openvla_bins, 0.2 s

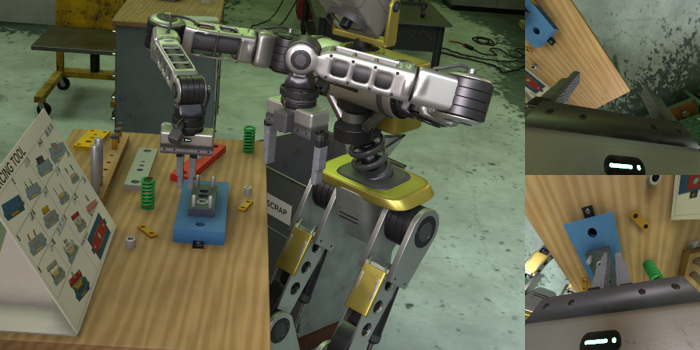R -166 16 1808, -8 92 38, -100 -7 -3, 12. L 55 -15 1525, -7 92 38, 69 33 -65, 110. Base. Camera 833, 7 -92 -38

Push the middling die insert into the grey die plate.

101 140 104 128 128 128 27 128 128 128 128 128 128 255 128 128 128
